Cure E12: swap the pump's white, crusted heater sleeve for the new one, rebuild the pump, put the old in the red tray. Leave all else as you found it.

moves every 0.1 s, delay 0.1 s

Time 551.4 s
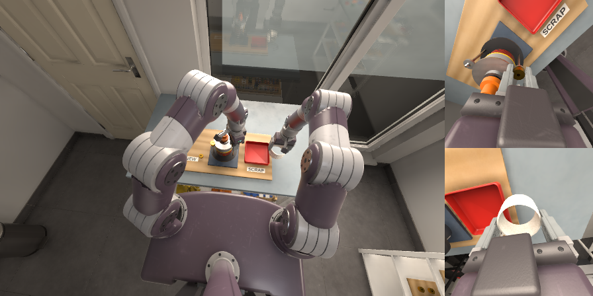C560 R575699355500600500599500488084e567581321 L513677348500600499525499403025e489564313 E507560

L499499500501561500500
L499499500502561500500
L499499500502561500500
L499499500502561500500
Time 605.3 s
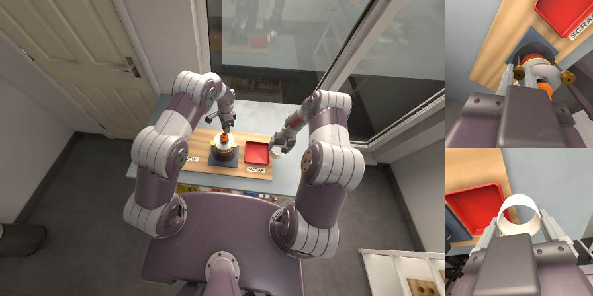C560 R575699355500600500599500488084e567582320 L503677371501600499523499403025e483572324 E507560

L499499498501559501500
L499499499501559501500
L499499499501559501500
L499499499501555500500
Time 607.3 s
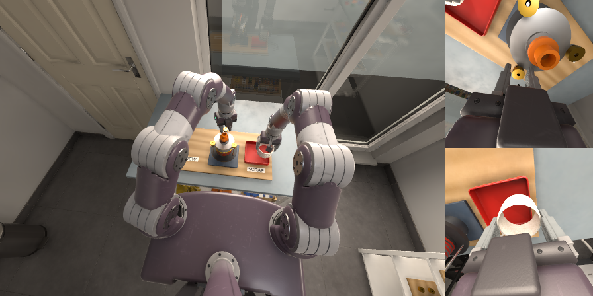C560 R556700358501600500599499488084e556582322 L503677371500600500406500467034e483572324 E507560

R481499501 L489463487500478500500
L481463478500460500500
L475470472499448500500
R500498499 L473478470499444500500
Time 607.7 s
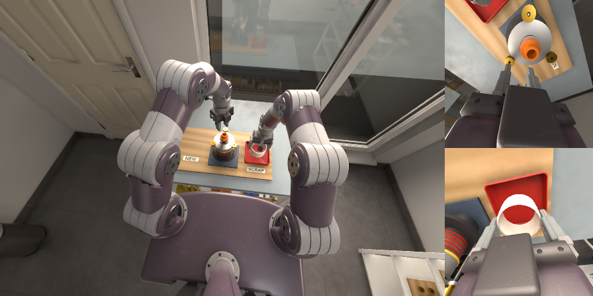C560 R549700358500600500599500488084e549582323 L498663366501600501425501434034e479561318 E507560

L472486469499442500500
L472489470499442500500
L472491469499442500500
L472492469499442500500
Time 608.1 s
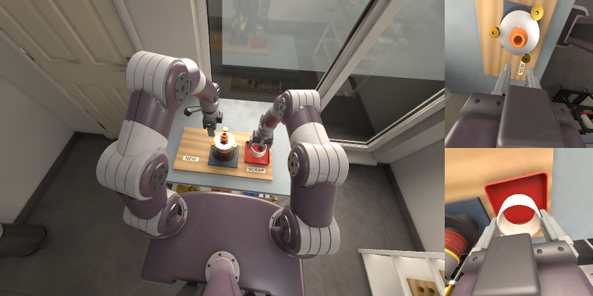C560 R549700359500600500599500488084e550582323 L487657354500600501497501400034e472551308 E507560

L472494469499442499500
L472495470499443499500
L475497472499448500500
L479498477499456500500
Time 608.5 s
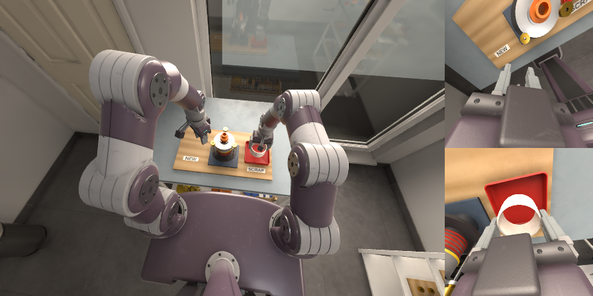C560 R549700359500600500599500488084e550582323 L476655342501600501570500429034e465544298 E507560

L487499485499473500500
L495499494
hold
hold
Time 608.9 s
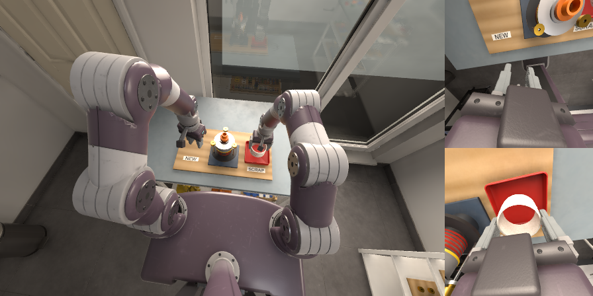C560 R549700359500600500599500488084e550582323 L471654338500600501589500455034e463542294 E507560

hold
hold
R501508499
R502518500
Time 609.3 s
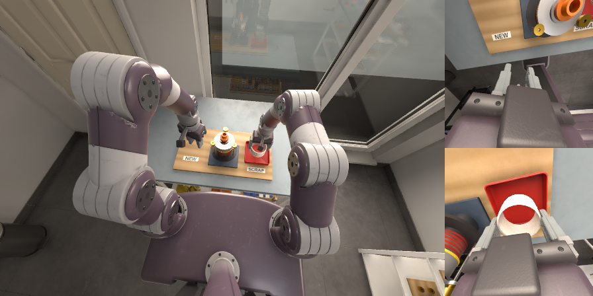C560 R549700359500600500599500488084e550582323 L471654338500600500589500455034e463542294 E507560

R502520500
R501515501
R500512499
R500509499
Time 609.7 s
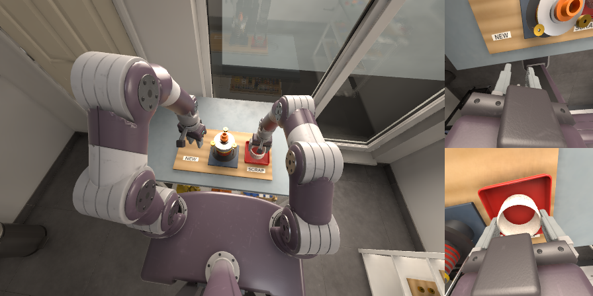C560 R550708359500600500599500488084e550589325 L471654338500600500589500454034e463543294 E507560

R500504498
R500500499
hold
hold
R500500499500500500510
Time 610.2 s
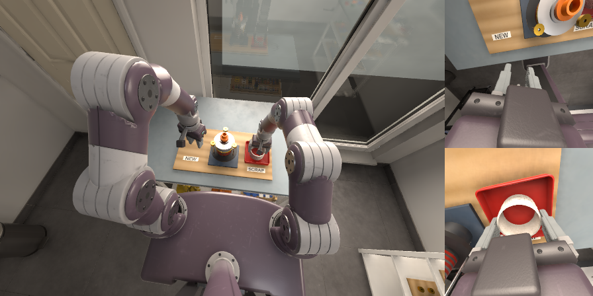C560 R550710359500600500599500488084e550591326 L471654338500600500589500454034e463542294 E507560

hold
hold
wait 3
R500492499
R500480499
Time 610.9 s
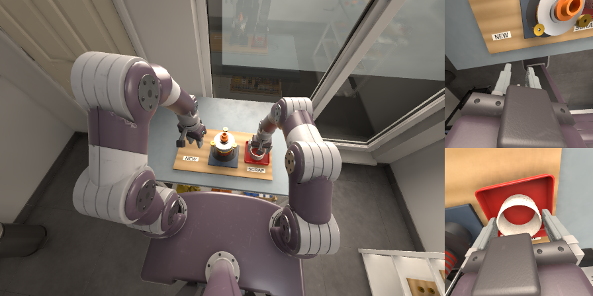C560 R550710359500600500599500488094e550592326 L471654338500600500589500454034e463543294 E507560

R501465496
R503452491
R505446484
R507446479
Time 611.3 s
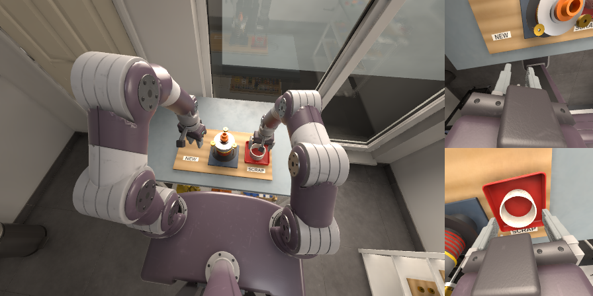C560 R551698358500600501599500488094e551580322 L471654338500600500589500454034e463543294 E507560

R508454478
R507465481
R505479487
R502490493
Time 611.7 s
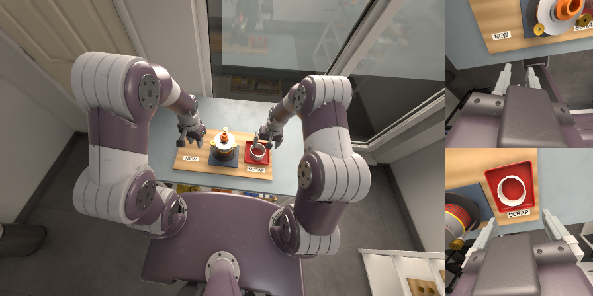C560 R553679350500600501599500488094e552563312 L471654338500600500589500454034e463543295 E507560

hold
hold
R500500499
hold
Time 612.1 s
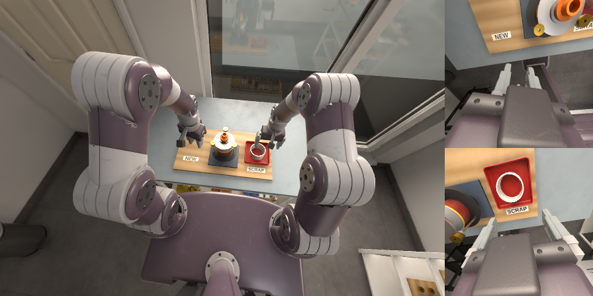C560 R554677349500600500599500488094e553561310 L471654338500600500589500454034e463543294 E507560

hold
hold
hold
hold
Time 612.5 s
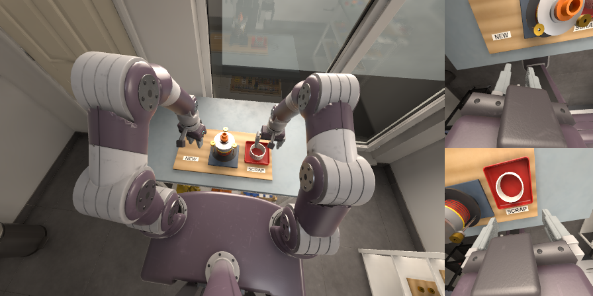C560 R554677349500600500599500488094e553561310 L471654338500600500589500454034e463543295 E507560

hold
hold
hold
hold
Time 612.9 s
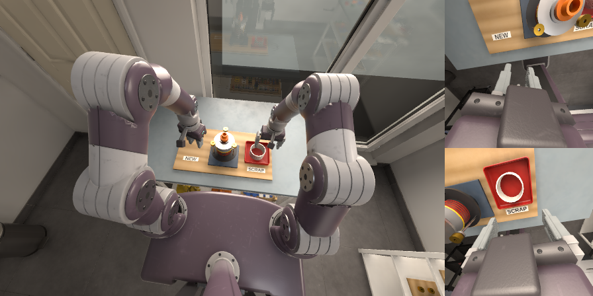C560 R554677349500600500599500488094e553561310 L471654338500600500589500454034e463543294 E507560

done
